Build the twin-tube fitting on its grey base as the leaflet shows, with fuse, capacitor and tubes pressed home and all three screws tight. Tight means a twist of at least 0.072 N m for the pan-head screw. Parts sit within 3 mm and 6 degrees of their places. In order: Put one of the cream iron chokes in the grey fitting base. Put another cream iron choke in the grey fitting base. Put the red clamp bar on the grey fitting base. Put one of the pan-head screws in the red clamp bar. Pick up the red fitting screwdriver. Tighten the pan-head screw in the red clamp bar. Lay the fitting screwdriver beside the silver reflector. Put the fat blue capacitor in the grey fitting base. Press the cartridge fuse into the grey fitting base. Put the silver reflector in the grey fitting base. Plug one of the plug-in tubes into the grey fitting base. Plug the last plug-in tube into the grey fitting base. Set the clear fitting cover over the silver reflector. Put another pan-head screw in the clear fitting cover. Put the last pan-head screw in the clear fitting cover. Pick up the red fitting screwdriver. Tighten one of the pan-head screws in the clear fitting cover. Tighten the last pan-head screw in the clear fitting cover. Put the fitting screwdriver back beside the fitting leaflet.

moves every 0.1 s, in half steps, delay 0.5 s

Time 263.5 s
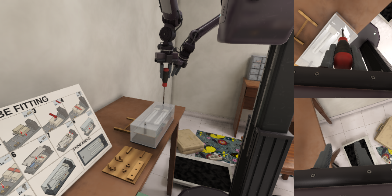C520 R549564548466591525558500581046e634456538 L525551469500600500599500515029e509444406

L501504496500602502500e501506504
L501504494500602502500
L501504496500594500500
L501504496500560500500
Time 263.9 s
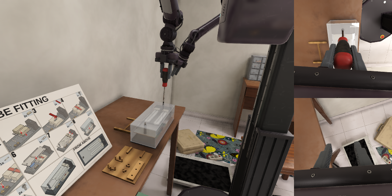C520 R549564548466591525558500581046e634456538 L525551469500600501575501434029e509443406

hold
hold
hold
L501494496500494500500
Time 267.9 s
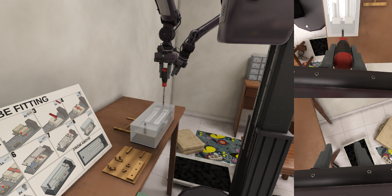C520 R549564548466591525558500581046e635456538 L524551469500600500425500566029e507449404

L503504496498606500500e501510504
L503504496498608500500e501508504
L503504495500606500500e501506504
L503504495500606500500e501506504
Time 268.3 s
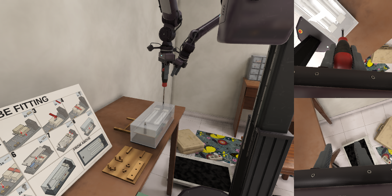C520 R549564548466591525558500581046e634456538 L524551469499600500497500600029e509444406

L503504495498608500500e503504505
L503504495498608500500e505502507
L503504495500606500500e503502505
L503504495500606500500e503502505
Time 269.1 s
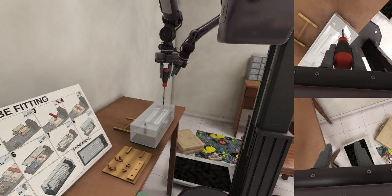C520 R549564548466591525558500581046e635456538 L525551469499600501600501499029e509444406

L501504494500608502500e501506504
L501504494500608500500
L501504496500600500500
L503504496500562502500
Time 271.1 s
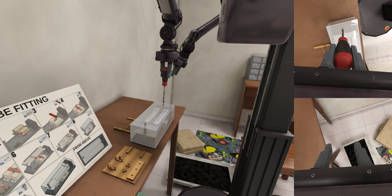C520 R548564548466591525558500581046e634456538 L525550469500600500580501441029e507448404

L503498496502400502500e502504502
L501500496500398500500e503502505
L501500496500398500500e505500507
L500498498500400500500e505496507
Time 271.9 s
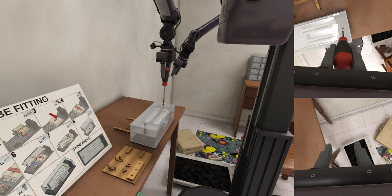C520 R548564548466591525558500581046e635457538 L524550469500600500561500579029e505454403

L503498496502398500500e500502500
L501498496502400500500e500502500
L501498494500400500500e502496502
L503498496500398498500e502502502
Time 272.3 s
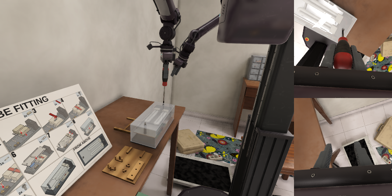C520 R548564548466591525558500581046e634456538 L524550469500600500479500598029e505454403

L503500496500406498500e502498502
L501506496500442500500
L503510496500488500500
L503506496500542500500
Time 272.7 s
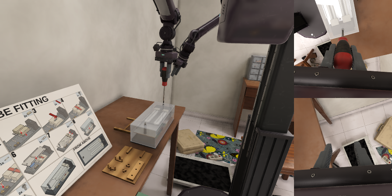C520 R549564548466591525558500581046e634456538 L524550469500600500416500555029e505454402

L502504498500584500500
L502504498500600500500
L502504498500602500500
L502504498500604500500
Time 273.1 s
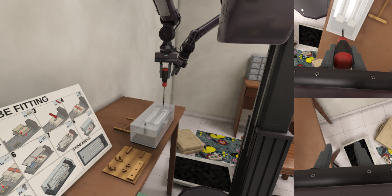C520 R549564548466591525558500581046e635456538 L524551469500600500401500514029e505454403

L503504496500604500500
L503504496500604500500
L505504497500604500500e508494510
L505504497500604500500e501508504
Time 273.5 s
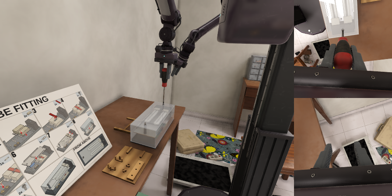C520 R549564548466591525558500581046e634456538 L524551469500600500426500568029e507450404

L503504496500604500500e500510502
L503504496500604498500e503504505
L503504496500604500500e503502505
L505504495500604500500e501508504
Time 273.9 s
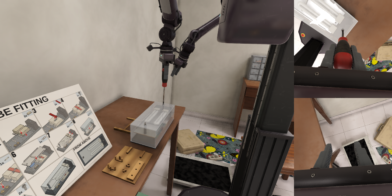C520 R549564548466591525558500581046e634456538 L524551469499600500506500600029e509444406

L503504495500604500500e501506504
L503504495498604500500e503502505
L503504496498602500500e503502505
L503504495500604500500e503502505
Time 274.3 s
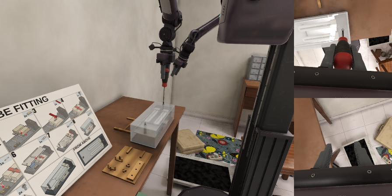C520 R548564548466591525558500581046e635457538 L524551469499600500575500566029e509444406

L503504495500604500500e500506502
L501504494500604500500e503502505
L501504494500604500500e500508502
L501504494500604500500e501506504
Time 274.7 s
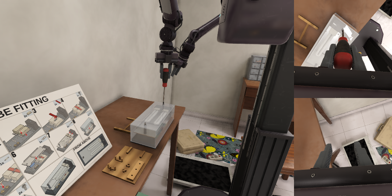C520 R549564548466591525558500581046e635457538 L525551469499600500600501494029e509444406

L501504496500604500500e503500505
L501504496500604502500
L503504496500596502500
L501502496500560500500
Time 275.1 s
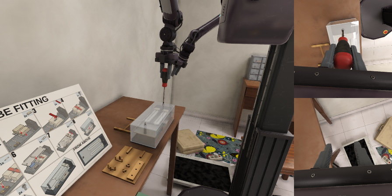C520 R549564548466591525558500581046e635457538 L525551469500600501566501425029e509444406

hold
L503502496500504500500
hold
hold
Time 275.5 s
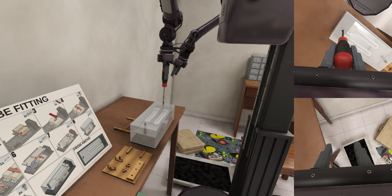C520 R549564548466591525558500581046e634457538 L525551469500600501496501400029e511440407

L501494496500494500500
L501488496500480500500
L502488498500448500500
L502494498500416500500
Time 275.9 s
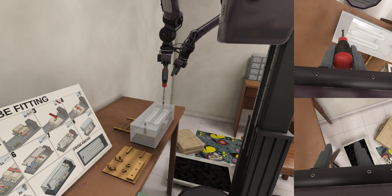C520 R548564548466591525558500581046e634457538 L525551469500600500487500401029e511439407

L501498496500402500500
L500500498502400500500
L502500498502400500500
L502498498500400500500
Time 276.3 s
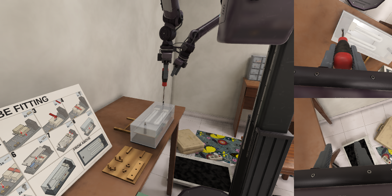C520 R549564548466591525558500581046e635457538 L525550469500600500507500400029e510440406

L502498498500400500500
L500498498500400500500
L500498498500400500500e500518502
L500500498500400500500
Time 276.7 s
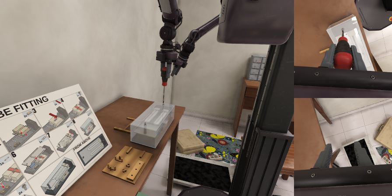C520 R548564548466591525558500581046e635456538 L525550469500600501574501433029e507448404

L501500496500400500500e503500505
L503498496500400500500e503496505
L502496498500400500500e503498505
L500498498500398500500e503504505
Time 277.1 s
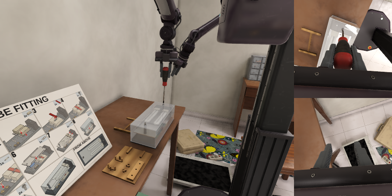C520 R549564548466591525558500581046e635456538 L525550469500600500600500504029e506454403

L501498496500400500500e502502502
L501500496500400500500e503494505
L501500496500400500500e502498502
L501498496500400502500e503504505
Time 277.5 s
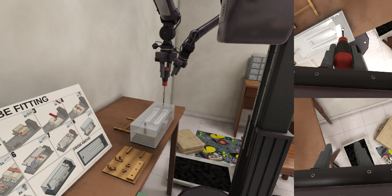C520 R549564548466591525558500581046e635456538 L525550469500600500576500565029e505454403

L501498496500398502500e500506502
L503498496502398500500e502496502
L503498496500400500500
L501498496500400500500e502502502
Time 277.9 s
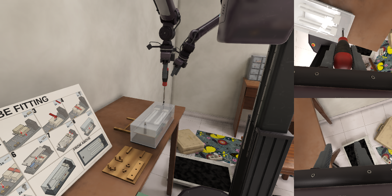C520 R548564548466591525558500581046e635456538 L524550469500600500508500600029e505454403

L501500496500400500500e502494502
L503500496500408500500e500498502
L503504496502442500500e503500505
L503510496502486500500
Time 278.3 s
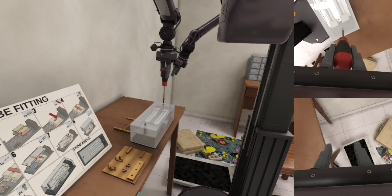C520 R549564548466591525558500581046e634456538 L524550469500600500429500570029e505455402

L503508496500540500500
L500502498500584500500
L502504498500600500500
L502504498500602500500
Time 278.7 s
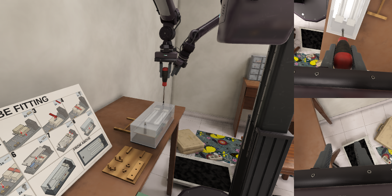C520 R549564548466591525558500581046e634456538 L524551469500600500401500515029e505454403

L502502498500604500500
L503502496500606500500
L503504496500604500500e510486510
L505504497500604500500e507496508
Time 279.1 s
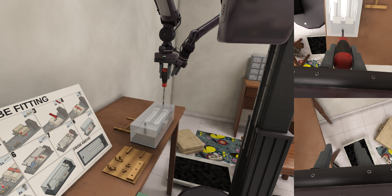C520 R549564548466591525558500581046e634456538 L524551469500600500420500560029e506450404

L505502497500604500500e505502507
L503502496500604500500e505502507
L503504496500604500500e503502505
L503504496500604500500e501508504
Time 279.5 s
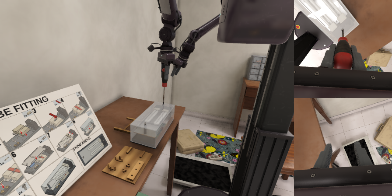C520 R549564548466591525558500581046e634456538 L524551469500600500486500599029e509445406

L503502496500604500500e501508504
L503502496500602500500e505502507
L503502495500604500500e503502505
L503504495500604500500e500508502
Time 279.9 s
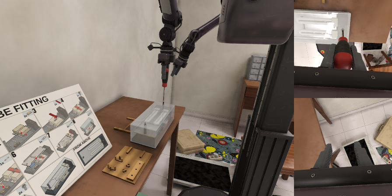C520 R549564548466591525558500581046e635457538 L524551469500600500560500580029e509444406

L503502495500602500500e503502505
L503502495500604500500e503502505
L503504496500604500500e503502505
L501504496500604500500e501506504
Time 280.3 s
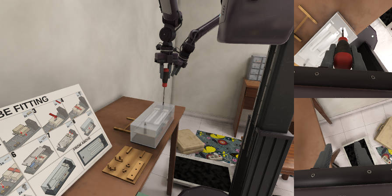C520 R549564548466591525558500581046e635457538 L525551469499600500599501513029e509444406

L501502496500604500500e501506504
L501502496500604500500e500508502
L501502496500604500500
L501502494500596500500
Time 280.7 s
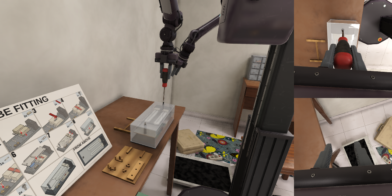C520 R549564548466591525558500581046e635457538 L525551469499600501585501448029e509444406

L503502495500560502500
L503502496500522502500
hold
hold
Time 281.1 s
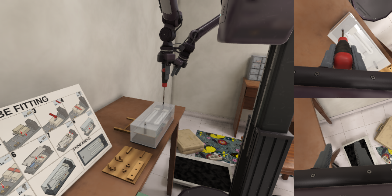C520 R549564548466591525558500581046e634457538 L525551469500600500514500401029e509443406

L501494496500494500500
L501488496500480500500
L503488496500448500500
L504494499500416500500
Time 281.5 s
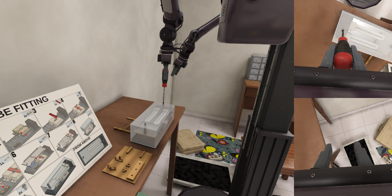C520 R549564548466591525558500581046e635456538 L525551469499600500487500401029e511440407

L502498498502402500500
L500500498502400500500
L500500498500400500500
L502498498500400500500
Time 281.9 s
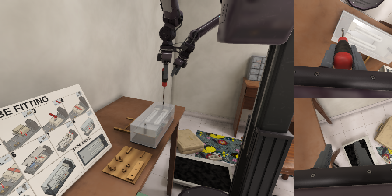C520 R548564548466591525558500581046e635457538 L525550469500600500507500400029e510441406

L502498498500400500500
L501498496500398500500
L501498496500398500500e498512500
L500498498502400500500e502502502
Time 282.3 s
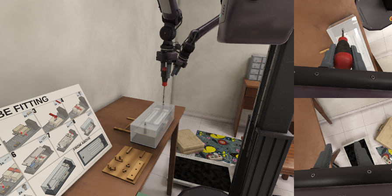C520 R548564548466591525558500581046e635456538 L525550469500600500574500433029e507449404

L502498498502400500500e502500502
L503500496500400500500e503496505
L500498498500400500500e505498507
L500498498500400500500e503502505
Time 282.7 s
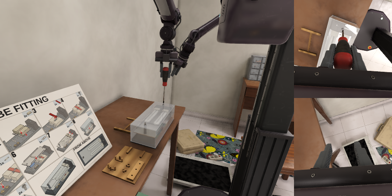C520 R549564548466591525558500581046e635456538 L525550469500600500600500504029e505454403

L499498496500400500500e502504502
L501498496500400500500e503498505
L501498496500398500500e503502505
L501500496500398500500e503502505
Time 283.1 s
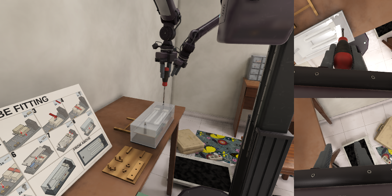C520 R549564548466591525558500581046e635456538 L525550469500600500569500572029e505454403

L501498496500400500500e498502500
L503498496500400500500e503498505
L503500496500400500500e503504505
L503498496500400500500e498504500
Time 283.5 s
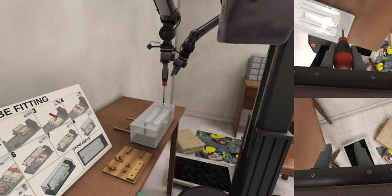C520 R549564548466591525558500581046e635457538 L524550469500600500498500600029e505454403

L501498494502398500500e498496498
L503500496502406500500e502496502
L503506496500442500500
L503510496500488500500
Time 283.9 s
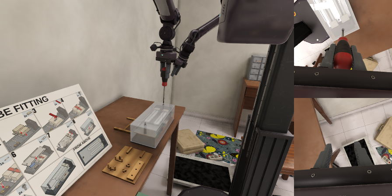C520 R549564548466591525558500581046e634456538 L524550469500600500436500577029e505454403

L501508496500540500500
L500504498500582500500
L502502498500600500500
L502504498500604500500
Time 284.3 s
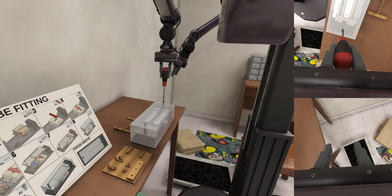C520 R549564548466591525558500581046e635456538 L524551469500600500401500514029e505455402

L502504498500604500500
L502502498500604500500
L503502496500604500500
L505504497500604500500e510488510
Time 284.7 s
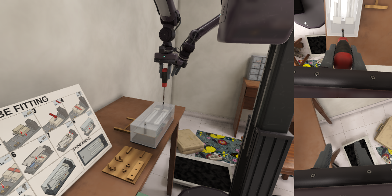C520 R549564548466591525558500581046e634456538 L524551469500600500420500560029e506451404

L505504497500604500500e503504505
L503502496500604500500e501508504
L503502496500604500500e503502505
L503504496500604500500e501508504
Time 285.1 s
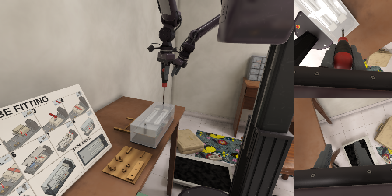C520 R549564548466591525558500581046e634456538 L524551469500600500476500597029e508446405

L503502496500604500500e503502505
L503502496500604500500e503502505
L503504495500604500500e500508502
L503504495500602500500e501506504
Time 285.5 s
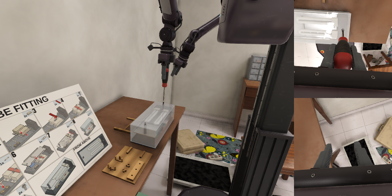C520 R549564548466591525558500581046e635457538 L524551469499600500552500586029e509445406

L503504495500602500500e503502505
L503504496500604500500e503504505
L503504496498604500500e503502505
L503504496500604500500e503500505
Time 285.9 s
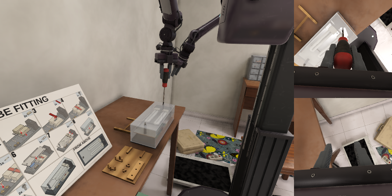C520 R549564548466591525558500581046e635457538 L525551469499600500597501524029e509444406

L501504494500604500500e502500502
L501504494500602500500e498508500
L501504494500602500500e503500505
L501504496500596500500
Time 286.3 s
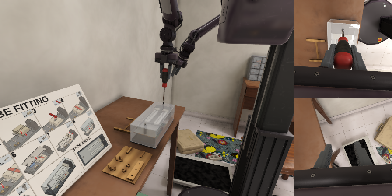C520 R549564548466591525558500581046e635457538 L525552469499600500580501440029e509444406

L503502496500560500500
L503502496500522502500
hold
hold
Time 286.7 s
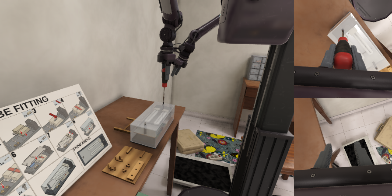C520 R549564548466591525558500581046e635457538 L525552469500600501515501401029e509443406

L501494496500494500500
L501488496500482500500
L501488496500450500500
L502494498500416500500
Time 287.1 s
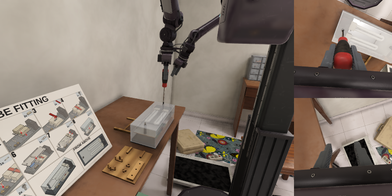C520 R549564548466591525558500581046e634456538 L525552469499600501489500401029e511441407

L502498498500402500500
L502500498502400500500
L502500498502402500500
L500498498500402500500
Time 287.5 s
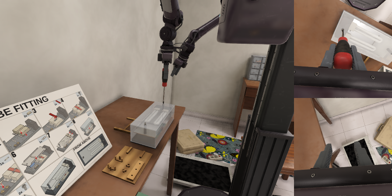C520 R548564548466591525558500581046e635456538 L525550469499600500501500400029e510441406

L500498498500400500500
L502498498500400500500
L502498498502400500500e502514502
L501500496502400500500e505498505
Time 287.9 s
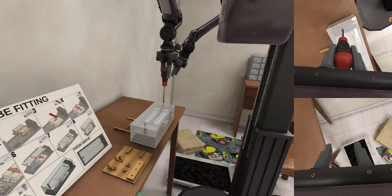C520 R549564548466591525558500581046e635456538 L525550469499600500575501433029e507449404

L501500496500400500500e503498505
L500498498500400500500e503502505
L500498498500400500500e503504505
L503498496500400500500
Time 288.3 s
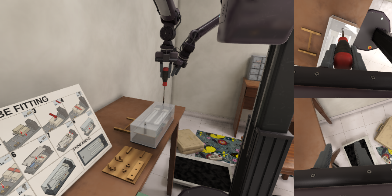C520 R549564548466591525558500581046e635456538 L525550469500600500600500495029e506454403

L501498496502400500500e493538496
L499500496502408500500
L501506496500444500500
L503512496500488500500
